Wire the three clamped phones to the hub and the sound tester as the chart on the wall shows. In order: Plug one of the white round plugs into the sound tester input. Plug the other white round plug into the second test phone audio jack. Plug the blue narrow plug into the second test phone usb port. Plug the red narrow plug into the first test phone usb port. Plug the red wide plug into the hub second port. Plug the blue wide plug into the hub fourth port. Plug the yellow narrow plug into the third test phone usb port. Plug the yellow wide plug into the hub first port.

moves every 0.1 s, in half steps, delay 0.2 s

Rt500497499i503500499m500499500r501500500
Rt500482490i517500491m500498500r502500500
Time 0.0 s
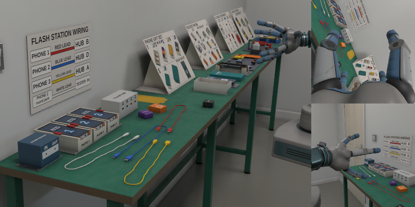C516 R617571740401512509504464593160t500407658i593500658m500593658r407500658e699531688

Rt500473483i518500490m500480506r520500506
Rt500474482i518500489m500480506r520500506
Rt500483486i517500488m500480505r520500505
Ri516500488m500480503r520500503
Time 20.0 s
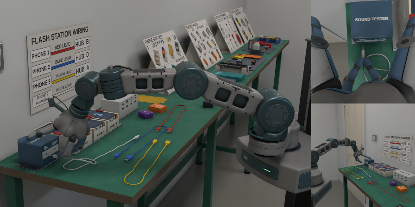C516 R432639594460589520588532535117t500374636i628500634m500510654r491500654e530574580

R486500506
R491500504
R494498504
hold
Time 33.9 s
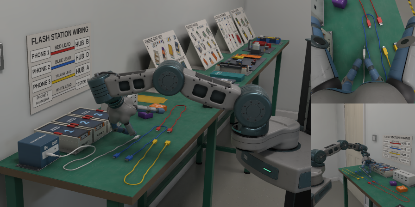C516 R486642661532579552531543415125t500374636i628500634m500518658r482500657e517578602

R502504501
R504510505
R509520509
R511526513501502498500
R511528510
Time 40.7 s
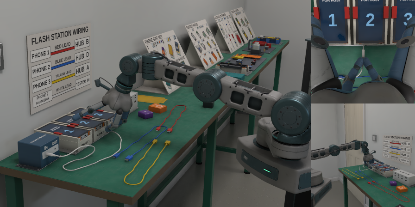C516 R464638654466593515589526538117t500374636i628500634m500509654r491500654e551585611

R491500504
hold
hold
hold
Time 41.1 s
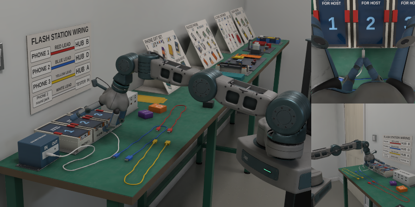C516 R462638655467593515589525538117t500374636i628500634m500509654r491500654e547585612

hold
R493500501
R488500505
R483502507
R478500511
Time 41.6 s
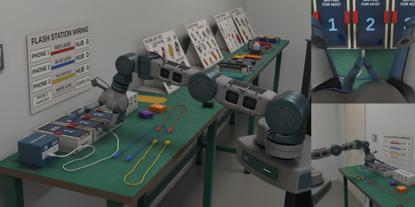C516 R461638655467593514589525538117t500374636i628500634m500509654r491500654e546585613

R475500510
R478502509
R481502506
hold
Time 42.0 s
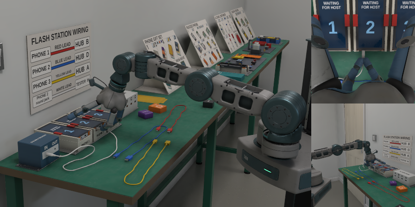C516 R460638656468594514589525538117t500374636i628500634m500510654r490500654e544585613

R488504505
R494504504
R500504500
R505504498
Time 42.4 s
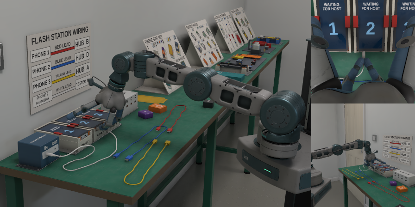C516 R459637656468594514589525538120t500374636i628500634m500513655r492500653e543585613

R505504498
hold
hold
hold
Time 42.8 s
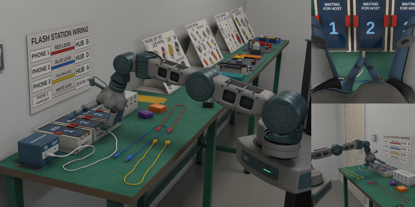C516 R460638656467593515589526538119t500374636i628500634m500512655r492500653e545585613

Rm500506503r492500500
hold
Rr492500501
Rm500505502r493500503
Rr496500503
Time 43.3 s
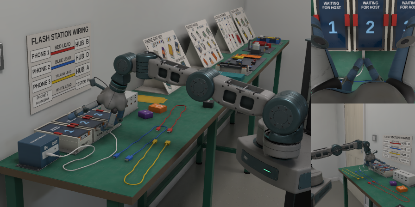C516 R460638656467593515589526538123t500374636i628500634m500516657r486500652e545585613

R500500500m500501500r498500502
Rr500500502
hold
Rr500500502
Rm500499500
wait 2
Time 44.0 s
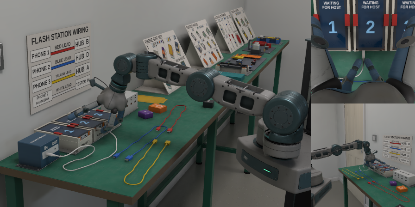C516 R460638656467593515589526538126t500374636i628500634m500518658r482500657e545585613

R503494499503498504500
R506488496504496509500
R512478495505488516500e544504502
R516474495506480519500e556504509
R518476496506474519500e560504515
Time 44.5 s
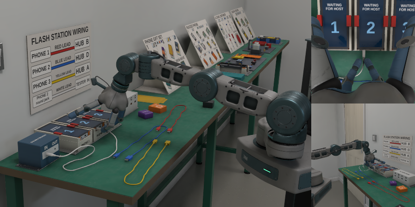C516 R461636655461591516585530543125t500374636i628500634m500518658r482500657e550585612

R518480491504470518500
R515486492503472517500
R510490494500478513500e535462516
R509492496499482511500e529424506
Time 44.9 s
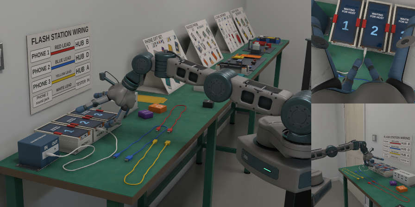C516 R464631653448585511573537558125t500374636i628500634m500518658r482500657e560586615

R512492495500482509500e524416501
R518492491501476512500e521426506
R522492484501470512500e520440510
R523494481500464509500e510456516
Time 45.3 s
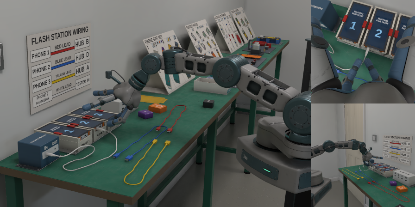C516 R466630652440580503561542567125t500374636i628500634m500518658r482500657e566574616

R522496480497462505500e499472520
R520500479497460501500e486480522
R519502476498460499500e476484526
R517506475498460499500e473492527
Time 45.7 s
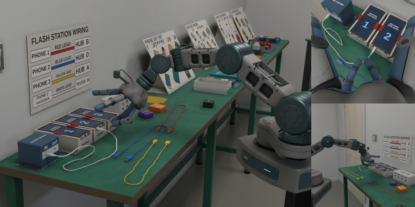C516 R470628648437576488539545580125t500374636i628500634m500518658r482500657e569564619

R515508476498460499500e469500529
R515512476498460499500
R513514475498460499500
R510516476498460499500
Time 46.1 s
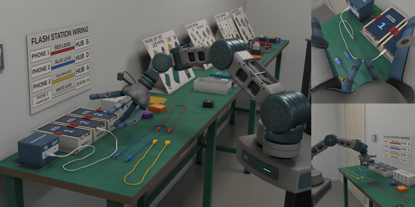C516 R474629642442576471515545588125t500374636i628500634m500518658r482500657e564562624

R508518475499460497500
R507520477501460498500
R507520477500460500500e455510531
R506522479498460499500e453502530
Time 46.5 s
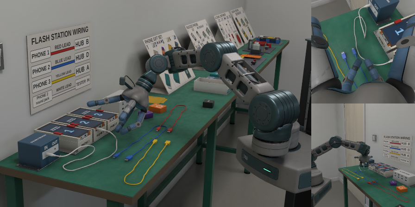C516 R477633636455577454487545588125t500374636i628500634m500518658r482500657e556567631

R504526479498462499500e450498531
R502528483498468499500e458502525
R501528485500476500500e470502514
R500522491500486500500e483502507
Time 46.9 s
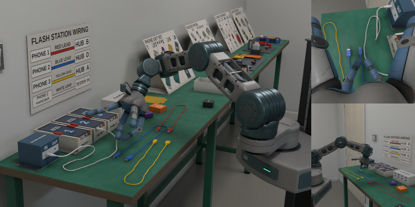C516 R478637631467576444466545582125t500374636i628500634m500518658r482500657e549567635

R501514494e492500503
R501508498
hold
hold
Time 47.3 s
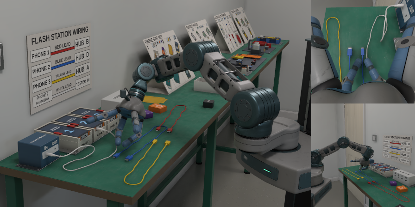C516 R478641630472576442459545579125t500374636i628500634m500518658r482500657e544567638

hold
R499504497
R497510492
R496520487501498498500
R497528485
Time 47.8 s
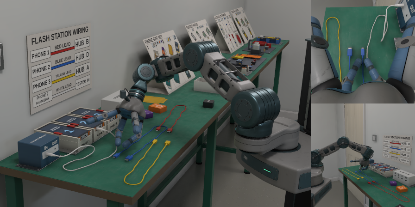C516 R478642629472576442459545579125t500374636i628500634m500518658r482500657e544567637

R497528487
R499524493
R498516499
R498512499m500502500
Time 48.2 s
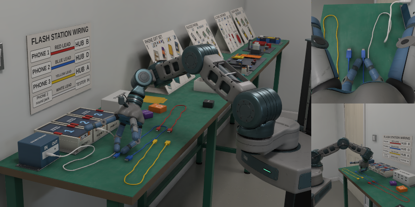C516 R477647626474577442458546579125t500374636i628500634m500517658r482500657e543570636

R498510499m500506502r496500503
Rm500510503r492500504
Rm500514505r489500505
Rm500517506r486500506
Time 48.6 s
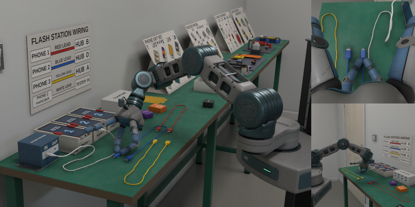C516 R477648627473577442458545579121t500374636i628500634m500514656r486500656e543570636

Rm500519506r483500506
Rm500484490r517500490
Rm500483490
hold
Rm500489494r510500494
hold
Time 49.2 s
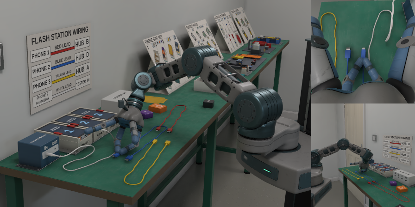C516 R477649626473577442459545579117t500374636i628500634m500510653r491500653e543571636

hold
hold
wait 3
R500492500500504500500
R500482500500510500500
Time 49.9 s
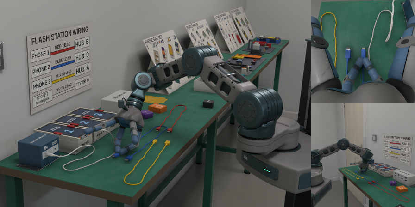C516 R477649626473577442459545579117t500374636i628500634m500510653r491500653e543571636

R502470501503522499500
R504466505504530497500
R504468506503528499500
R503476508503524499500
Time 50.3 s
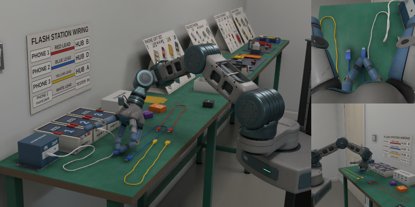C516 R477646627469577445465545582117t500374636i628500634m500510653r491500653e546568633

R501482507504520497500
R504480506504522497500
R503478511504528497500
R504474518504534497500e539474468
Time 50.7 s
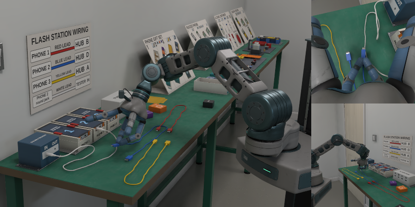C516 R477640628461579453481544588117t500374636i628500634m500510653r491500653e553561627

R504472522504538497500
R505474525505540496500
R504480527503540495500
R503484529503538495500
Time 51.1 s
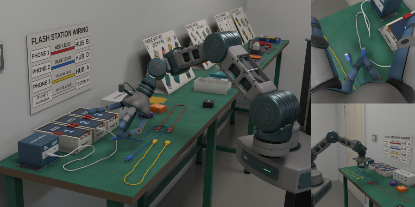C516 R478635632453580464503542591117t500374636i628500634m500510653r491500653e560556621

R501488528502532496500
R501492521504524497500
R500496518502520496500
R500496518502522496500
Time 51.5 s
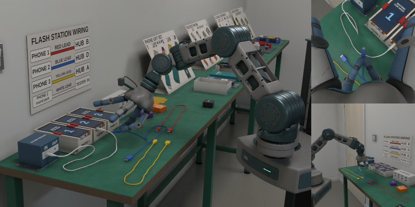C516 R478632638448583479529540587117t500374636i628500634m500510653r491500653e565550616

R499496524502528496500
R499498529502534496500
R496502534503538495500
R493504535501540494500e496504487
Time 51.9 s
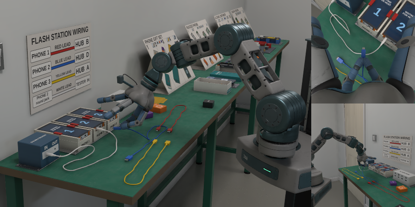C516 R478631643447584489544539581117t500374636i628500634m500510653r491500653e566548613

R491508531500540496500
R489512530500540496500
R484514530501540494500
R481518528501538494500
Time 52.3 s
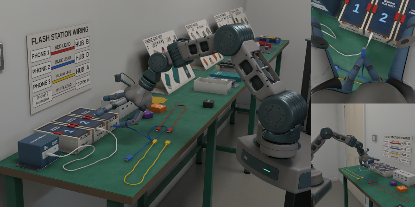C516 R477632651449586505569537563117t500374636i628500634m500510653r491500653e564549610

R479520523502530496500
R478518520501522498500
R482516513501514498500
R489508508
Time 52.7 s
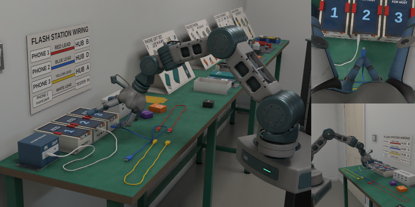C516 R473636657455588517583534544117t500374636i628500634m500510653r491500653e558552610

R495504502
R499500502
hold
hold
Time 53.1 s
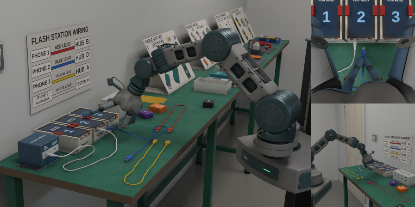C516 R471638658457588519585533540117t500374636i628500634m500510653r491500653e556553610

R495500502498498499500
R488500505
R479500510497496496500
R474500511498496495500
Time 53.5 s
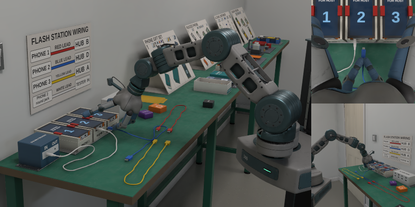C516 R471638658457588519585533541117t500374636i628500634m500510653r491500653e555553611

R473500513498496495500
R477500510
R483498507
R487498504
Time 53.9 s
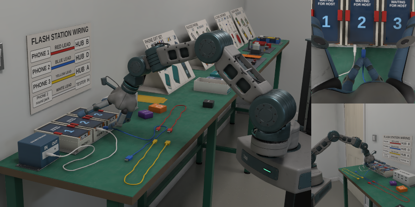C516 R466638660459590516585531542117t500374636i628500634m500510653r491500653e550555613

R488496505499500502500
hold
R491498504
hold
